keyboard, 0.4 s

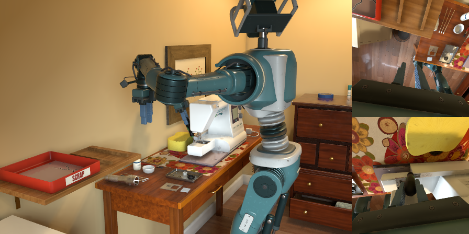R 54 438 1913, 33 95 -1, 26 -8 96, 25. L -112 287 1286, 0 100 1, 48 0 88, 24. Base. Camera 1382, 0 21 98, 100 2 0

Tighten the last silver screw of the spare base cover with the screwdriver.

R> f2 s1 x25
